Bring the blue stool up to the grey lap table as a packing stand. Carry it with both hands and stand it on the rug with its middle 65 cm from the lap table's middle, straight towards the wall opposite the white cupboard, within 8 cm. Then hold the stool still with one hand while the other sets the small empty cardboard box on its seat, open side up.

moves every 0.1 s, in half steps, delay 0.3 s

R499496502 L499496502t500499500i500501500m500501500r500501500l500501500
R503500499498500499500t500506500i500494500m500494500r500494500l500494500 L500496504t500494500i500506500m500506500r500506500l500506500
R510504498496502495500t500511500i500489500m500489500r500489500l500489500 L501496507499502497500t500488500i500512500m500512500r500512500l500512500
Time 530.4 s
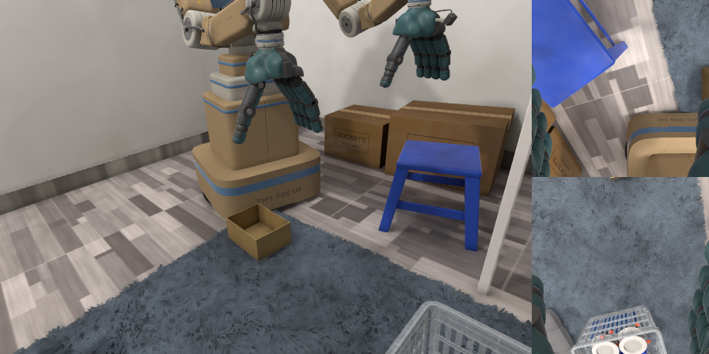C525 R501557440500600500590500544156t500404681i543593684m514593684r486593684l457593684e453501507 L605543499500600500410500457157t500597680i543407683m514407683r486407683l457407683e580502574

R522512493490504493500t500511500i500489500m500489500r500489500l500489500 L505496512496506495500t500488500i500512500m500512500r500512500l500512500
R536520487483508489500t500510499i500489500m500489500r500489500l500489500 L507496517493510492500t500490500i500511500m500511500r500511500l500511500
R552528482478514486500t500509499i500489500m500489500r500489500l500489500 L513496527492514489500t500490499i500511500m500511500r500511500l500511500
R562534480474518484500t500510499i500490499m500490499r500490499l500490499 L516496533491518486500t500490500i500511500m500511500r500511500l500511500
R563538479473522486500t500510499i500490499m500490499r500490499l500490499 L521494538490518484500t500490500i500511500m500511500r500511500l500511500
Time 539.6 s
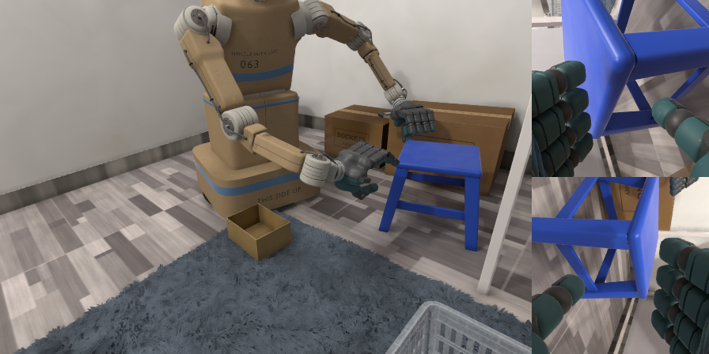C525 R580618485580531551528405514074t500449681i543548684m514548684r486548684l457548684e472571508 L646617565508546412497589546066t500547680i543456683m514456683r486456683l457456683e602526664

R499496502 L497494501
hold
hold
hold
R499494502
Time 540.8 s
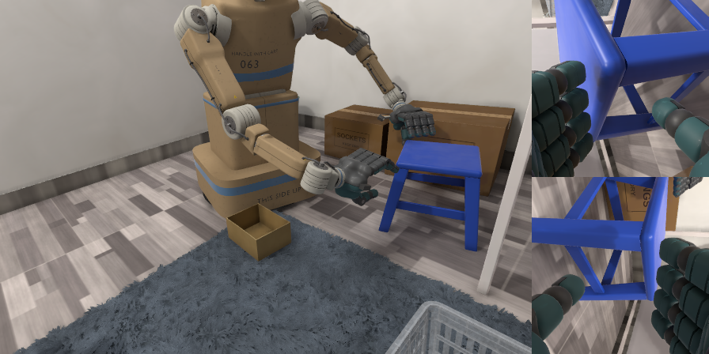C525 R581620485580531551528405514074t500449681i543548684m514548684r486548684l457548684e473571508 L646618565508546412497589546066t500547680i543456683m514456683r486456683l457456683e602526664

L504492453500502500500t500495500i500505500m500505500r500505500l500505500
L503492447t500495500i500505500m500505500r500505500l500505500
L503492450t500495500i500505500m500505500r500505500l500505500
L502492462t500495500i500505500m500505500r500505500l500505500
L500492473t500495500i500505500m500505500r500505500l500505500
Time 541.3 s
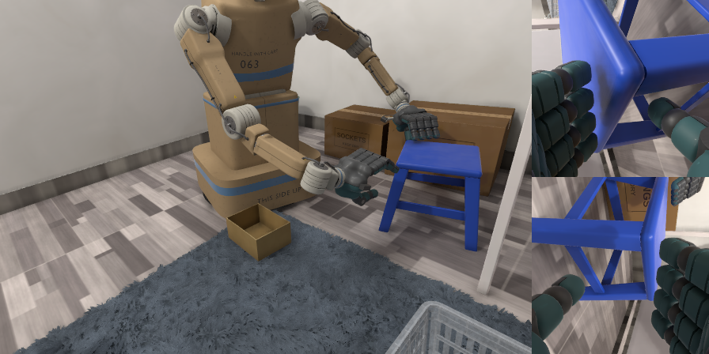C525 R581620485580531551528405514074t500449681i543548684m514548684r486548684l457548684e473571508 L647618555507546411497589546053t500542680i543463684m514463684r486463684l457463684e603530660

L498494486t500495500i500505500m500505500r500505500l500505500
L499494493t500495500i500505500m500505500r500505500l500505500
Lt500495500i500505500m500505500r500505500l500505500
Lt500495500i500505500m500505500r500505500l500505500
Lt500499500i500505500m500505500r500505500l500505500
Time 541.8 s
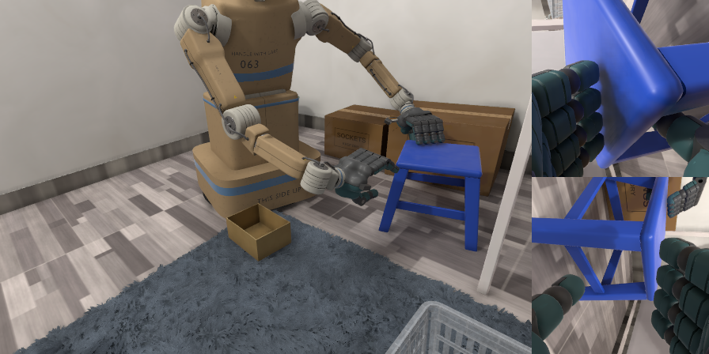C525 R581620485580531551528405514074t500449681i543548684m514548684r486548684l457548684e473571508 L647618548507546412497589546039t500535680i543471683m514471683r486471683l457471683e604534657

Lt500501500i500501500m500501500r500505500l500505500
Lt500495498i500502499m500502499r500502499l500502499
Lt500484495i500505498m500505498r500505498l500505498
Lt500475491i500510497m500510497r500510497l500510497
Lt500473490i500511496m500511496r500511496l500511496
Lt500475491i500512496m500512496r500512496l500512496
hold
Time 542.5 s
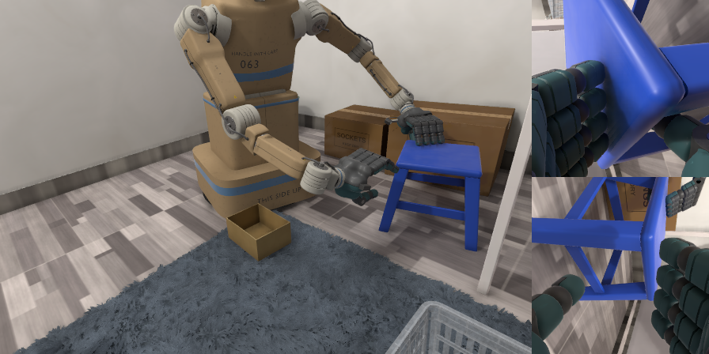C525 R581620485580531551528405514074t500449681i543548684m514548684r486548684l457548684e473571508 L647618548507546411497589546031t500531679i543475683m514475683r486475683l457475683e604534657

L497494501
L492494498
L484496496504502500500
L471496494504506500500
L460494490504512500500
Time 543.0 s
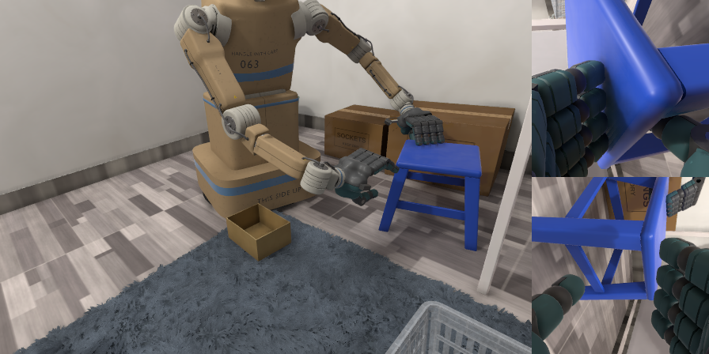C525 R581620485580531551528405514074t500449681i543548684m514548684r486548684l457548684e473571508 L647618548507544411497590544029t500529679i543475683m514475683r486475683l457475683e603535657

L448492487504514500500
L442492486503516499500
L452484484497512496500
L468476483494508495500
L481476485491506495500
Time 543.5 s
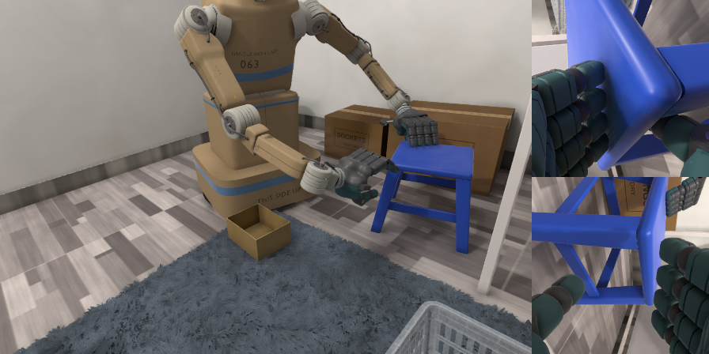C525 R581620485580531551528405514074t500449681i543548684m514548684r486548684l457548684e473571508 L637618544501544410500590544028t500529679i543475683m514475683r486475683l457475683e601537658

L488482489493504496500t500479492i500512496m500512496r500512496l500512496
L492486494495502497500
L496488495
hold
L497492501501502498500
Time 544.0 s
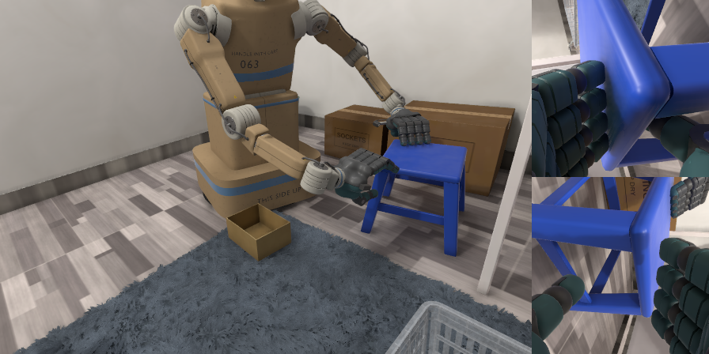C525 R581620485580531551528405514074t500449681i543548684m514548684r486548684l457548684e473571508 L631614540498537407505593537025t500527678i543476683m514476683r486476683l457476683e599539659

hold
L499494502
Rt500503500i500497500m500497500r500497500l500497500
R507494504t500505500i500495500m500495500r500495500l500495500
R516492508i500495500m500495500r500495500l500495500
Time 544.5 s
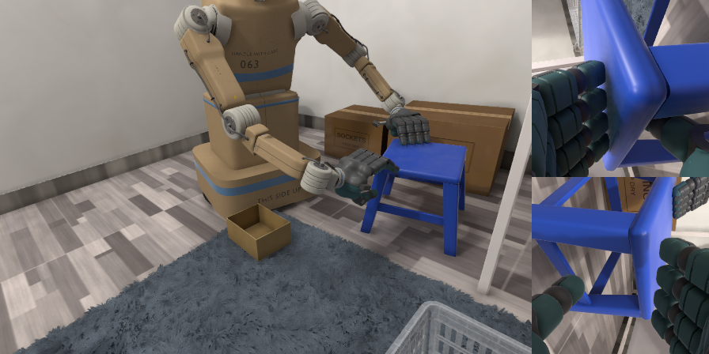C525 R581620485580531551528405514074t500449681i543548684m514548684r486548684l457548684e473571508 L630614539497536407506593536025t500527678i543477683m514477683r486477683l457477683e599539659

R533488515t500505500i500495500m500495500r500495500l500495500
R548488520t500505500i500495500m500495500r500495500l500495500 Lt500481494
R559486526t500505500i500495500m500495500r500495500l500495500
R560486527501500503500t500505500i500495500m500495500r500495500l500495500
R555488529t500505500i500495500m500495500r500495500l500495500
R546488528t500505500i500494500m500494500r500494500l500494500
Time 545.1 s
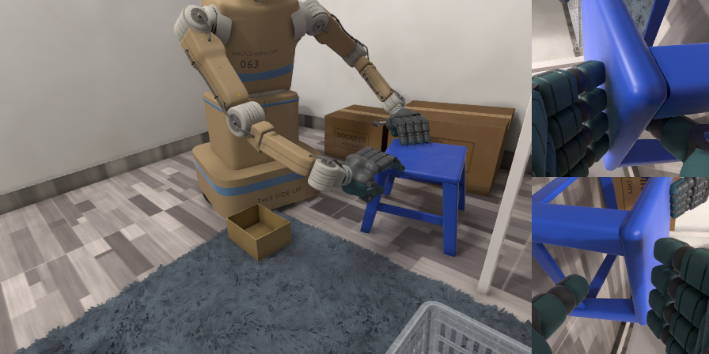C525 R590618489580531551528405514061t500454681i543541684m514541684r486541684l457541684e481566507 L630614540497536407506593536025t500527678i543477683m514477683r486477683l457477683e599539659

R534490525t500506500i500494500m500494500r500494500l500494500
R523490516t500506500i500494500m500494500r500494500l500494500
R510492512t500506500i500495500m500495500r500495500l500495500
R503492508t500506500i500495500m500495500r500495500l500495500
Rt500506500i500495500m500495500r500495500l500495500
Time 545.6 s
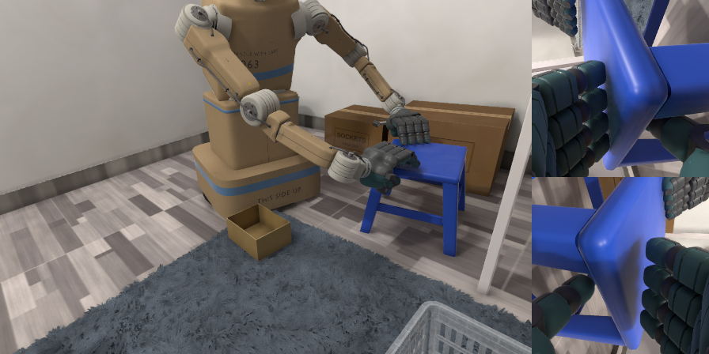C525 R603617495580532551529405513047t500460681i543533684m514533684r486533684l457533684e491558506 L631614539497536407505593536025t500527678i543477683m514477683r486477683l457477683e599539659

Rt500506500i500495500m500495500r500495500l500495500
Rt500506500i500495500m500495500r500495500l500495500
Rt500506500i500495500m500495500r500495500l500495500
R496492503t500501500i500495500m500495500r500495500l500499500
Ri500494500m500498500r500500499
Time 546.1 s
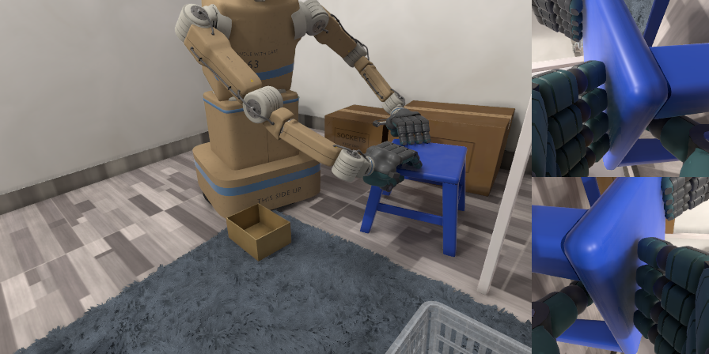C525 R604617496580532551529405513032t500468681i543525684m514525684r486525684l457525684e492557506 L630614540497536407506593536025t500527678i543477683m514477683r486477683l457477683e599539659

Rt500500499i500494499m500499499
Ri500494499r500501499
hold
Rl500501500
Rr500501500
R493492501 L497490501
R489488499i500499500r500499500l500499500 L495488497
R484480492t500511497i500495499m500495499r500495499l500495499 L489480490
